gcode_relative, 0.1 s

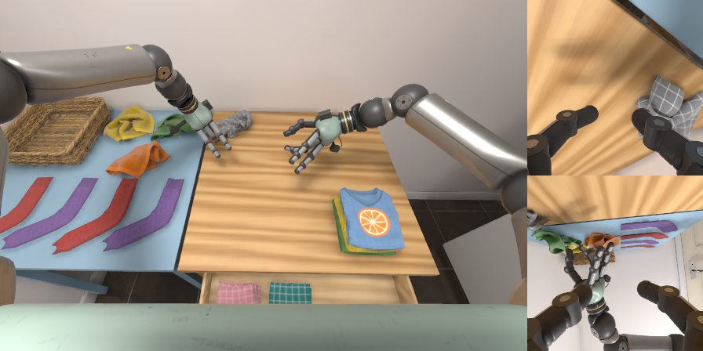R 584 -76 986, 1 90 -43, -100 2 2, 40, tips 0 -30 145, 23 102 129, 0 28 147, -23 103 129. L 695 180 905, 20 -27 -94, 87 48 4, 30, tips 0 24 145, 23 -98 133, 0 -23 147, -23 -97 134. Base. Head 0 54. Camera 129 0 1446, 58 0 -82, 0 -100 0

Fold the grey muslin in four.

T1 G91 G1 X0.0 Y-0.7 Z-0.1 A0.0 B0.0 C0.0 S40.1
T2 G91 G1 X14.7 Y-1.3 Z-8.2 A1.3 B0.3 C0.7 S30.2
T2 M100 (ring) 0.0 0.6 1.5
